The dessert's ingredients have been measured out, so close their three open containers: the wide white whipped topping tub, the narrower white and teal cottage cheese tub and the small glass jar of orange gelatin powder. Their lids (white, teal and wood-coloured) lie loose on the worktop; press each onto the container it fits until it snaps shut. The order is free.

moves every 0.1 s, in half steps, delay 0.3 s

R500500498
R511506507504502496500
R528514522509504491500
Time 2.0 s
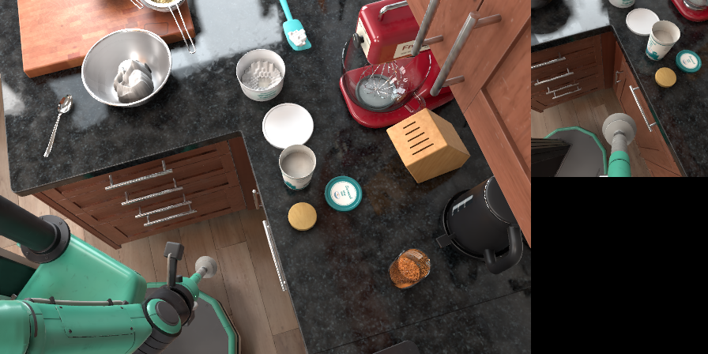C569 R463738298511587549599490496040e412613254

R546524538513506487500
R561530551516508480500
R567534556514510477500
R567536556512510475500
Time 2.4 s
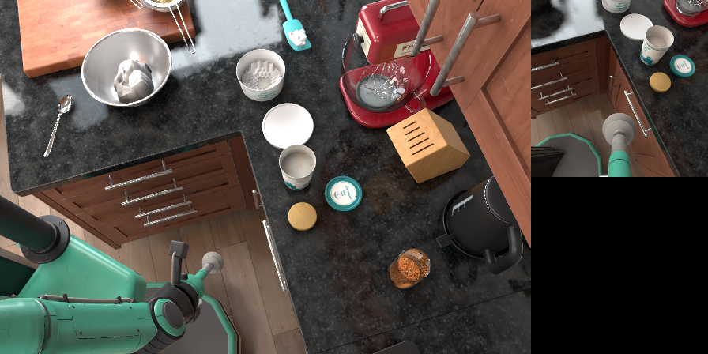C569 R467741301515584552599486494040e415614255

R567536556508512473500
R568534558506514473500
R568534560502514474500e526558544
R568534560498514476500
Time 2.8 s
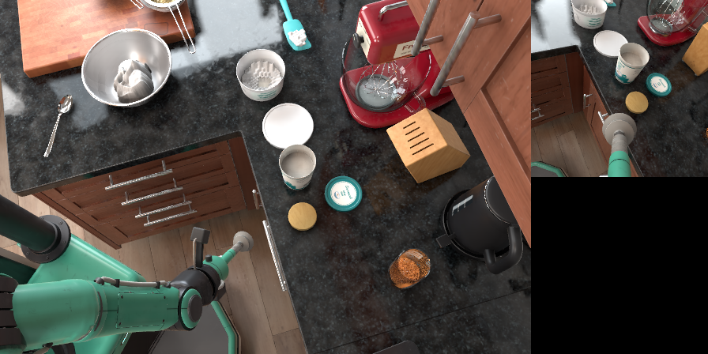C569 R482749314532575558595471485040e424625260

R553528549496510480500
R529514528497506488500
R517506513497504492500
R515504513499504494500
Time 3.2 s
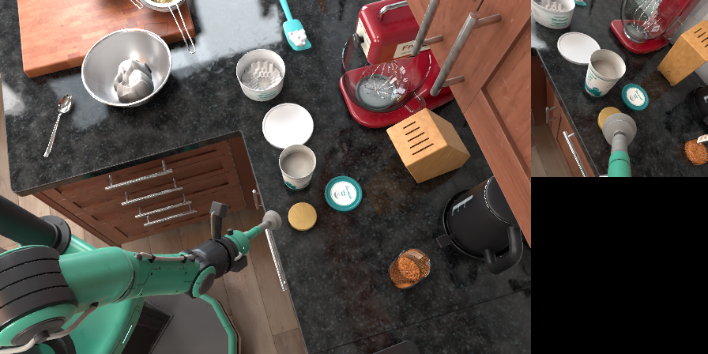C569 R496757328550568554586455477040e430639270

R513506511500504496500
R509502507
R504500504
R504500502500500498500
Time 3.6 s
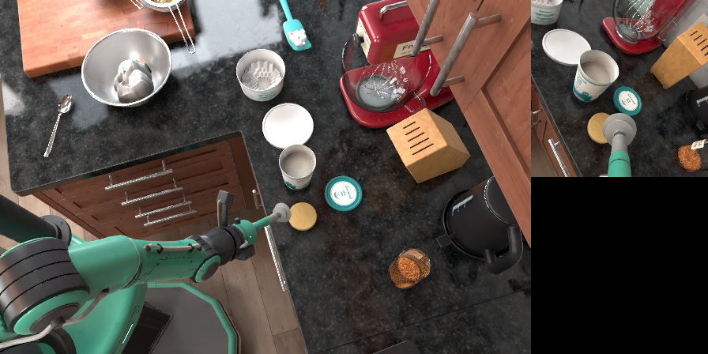C569 R500760332555566552583450475040e430645273

hold
hold
hold
hold
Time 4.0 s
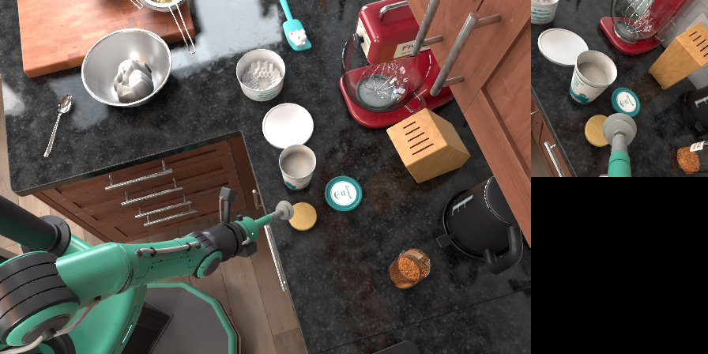C569 R502760334556565551582449475040e425651270

hold
hold
R497498494
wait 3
R502506500496492502500
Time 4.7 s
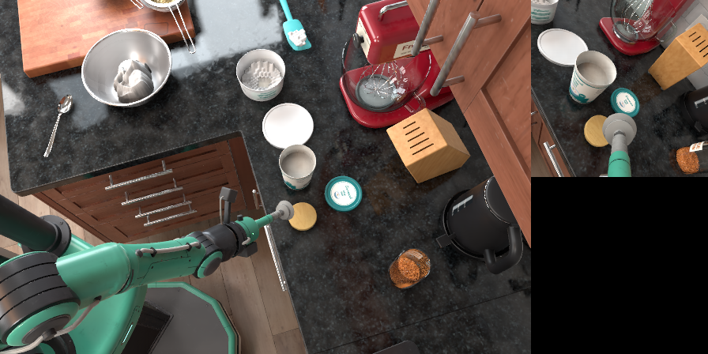C569 R502760333556565551582449475040e425651270

R506516501492484505500
R510524503489478507500
R509530505485474509500
R509536505481474514500
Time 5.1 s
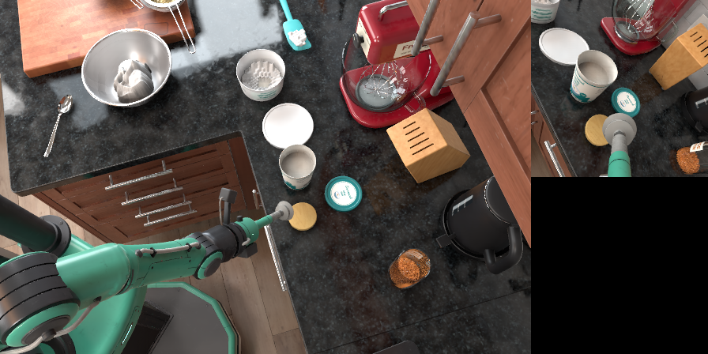C569 R501760333554566552583449477040e426651270

R511538505479478514500
R511536505479486514500
R507532505479492514500
R507528505481496512500
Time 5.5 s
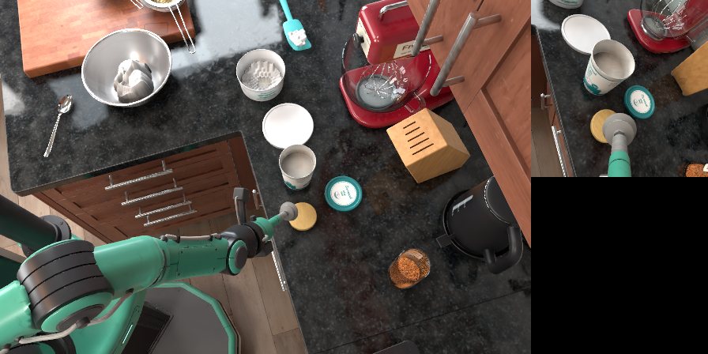C569 R504767335540576552589454498040e438650275

R508524503485502509500
R506520503489508507500
R507516505491510507500
R507516505491510507500
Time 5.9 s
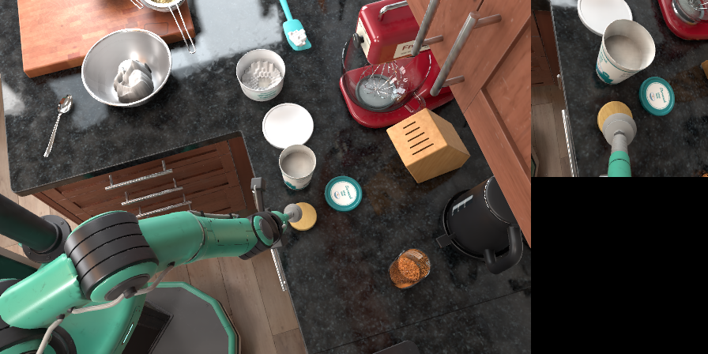C569 R506775336528587542593465512040e450649283

R504518504493512507500
R506516503494516505500
R506516503496518502500
R504518504496518502500
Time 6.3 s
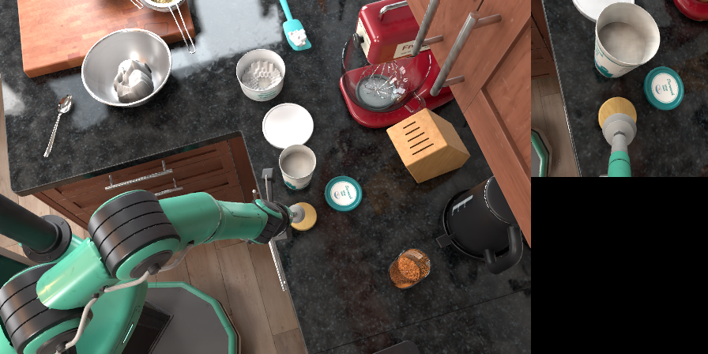C569 R507781337524592532596472509040e455650290

R507530505496522504500
R511542507496524504500
R515546507498518502500
R515538509
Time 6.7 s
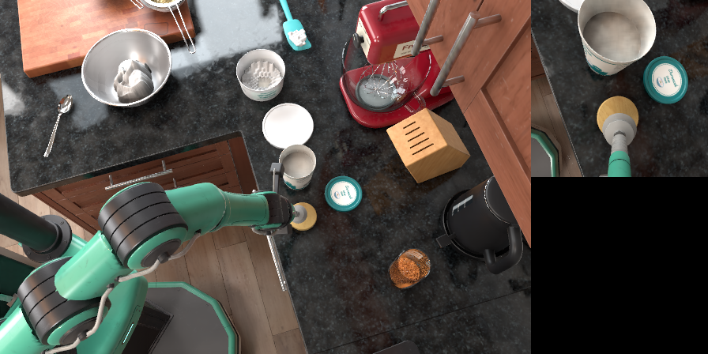C569 R508785338524594525597475498040e456654294

R513532507
R511526507
R509526507
R509528505500502500500
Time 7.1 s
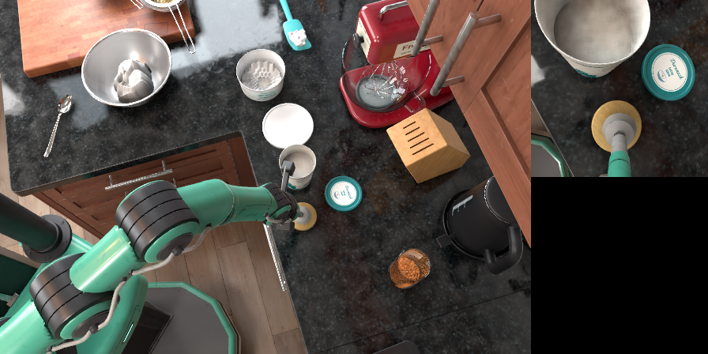C569 R511795341525595520596477487040e458664297

R504522502
R502510500
hold
hold
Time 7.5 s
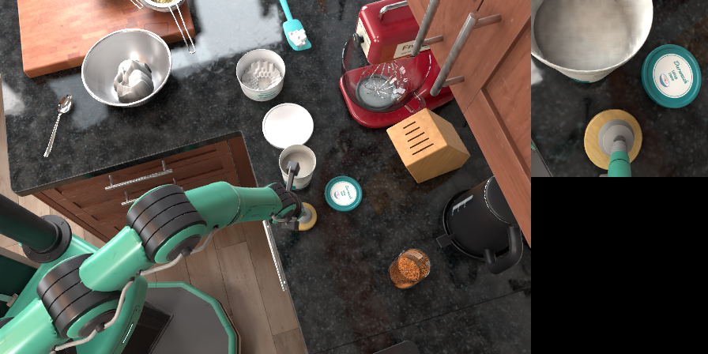C569 R514800343525595520596477486040e460671299

R500502498502500500460
hold
hold
hold
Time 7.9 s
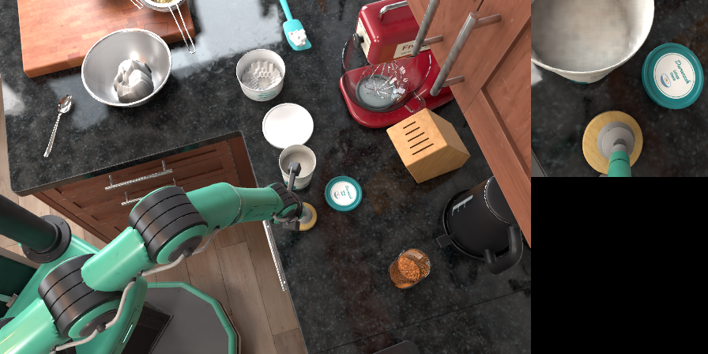C569 R514801343525595520596477486040e460672299

hold
hold
R504494502
R504466502502500496500
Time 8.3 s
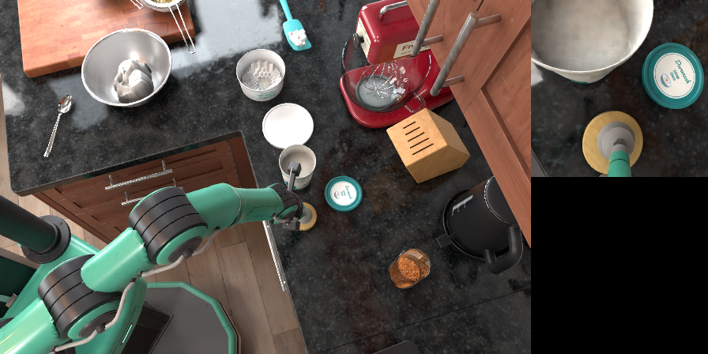C569 R514801343525595520596478486000e460672299

R508438499503500494500
R521420490507502491500
R536416479509508489500
R551416469509510487500
